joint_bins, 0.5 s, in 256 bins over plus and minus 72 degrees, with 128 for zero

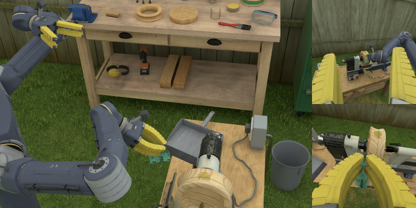R joints 127 49 -116 137 102 -125 -20, 551 -339 455, 68 -46 -57, -57 -82 -1, 2. L joints 97 36 -29 138 -128 86 41, 380 50 757, 53 -85 -7, -83 -53 20, 110. Camera 169 -1258 1515, 28 71 -65, 91 -41 -5

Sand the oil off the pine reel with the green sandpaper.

131 145 131 127 124 129 109 11 128 128 128 128 128 128 128 255
